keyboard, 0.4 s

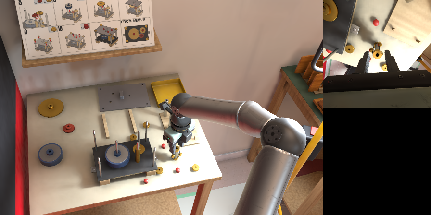R 117 1027 733, 0 100 0, 71 0 70, 34. Base. Camera 1100, 5 74 67, 100 -6 0

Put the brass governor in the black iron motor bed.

> f6
